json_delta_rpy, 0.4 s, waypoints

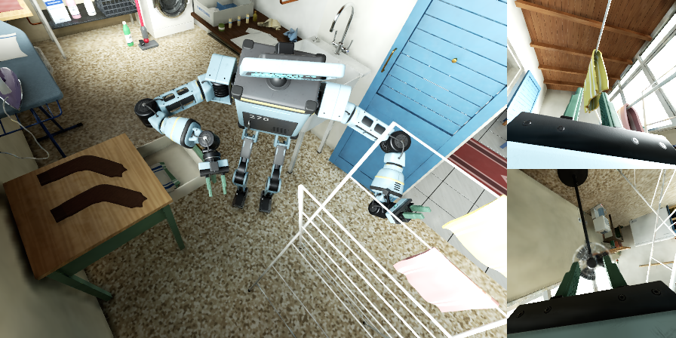R 538 -135 968, 82 38 -43, -42 91 0, 43. L 474 626 1033, 43 29 85, 74 -65 -15, 31. Base. Camera 1006 9 1806, -59 -3 -81, -19 98 10

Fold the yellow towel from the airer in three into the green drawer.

{"right": {"position": {"x": 0.1, "y": 0.0, "z": 0.0}}, "left": {"position": {"x": 44.8, "y": 9.8, "z": 82.3}, "rotation": {"roll": 0.0, "pitch": -0.1, "yaw": -0.4}}}
